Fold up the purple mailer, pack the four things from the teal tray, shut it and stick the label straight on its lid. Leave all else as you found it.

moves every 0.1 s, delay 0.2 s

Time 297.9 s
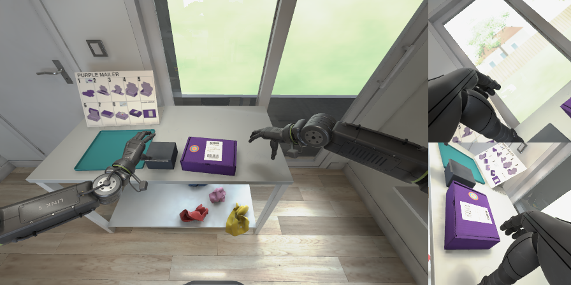C545 R543611351487599512431483570081t512490603i517589604m503590605r489590602l476588586e617566277 L441612354517562577486579440078t513506605i518415606m503415606r489415602l477417588e378580258 E500545

hold
hold
hold
hold
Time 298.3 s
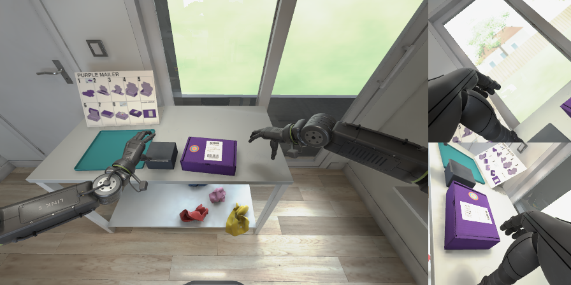C545 R543611351487599512431483570081t512490603i517589604m503590605r489590602l476588586e617566277 L441612354517562577486579440080t512507604i518415606m503414606r489414602l477416588e378580258 E500545

hold
hold
hold
hold
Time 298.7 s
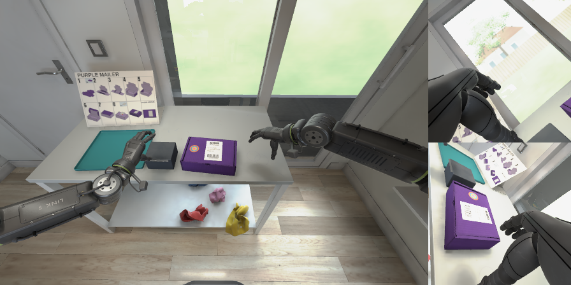C545 R543611351487599512431483570081t512490603i517589604m503590605r489590602l476588586e617566277 L441612354517562577486579440080t512507604i518415606m503414606r489414602l477416588e378580258 E500545

done
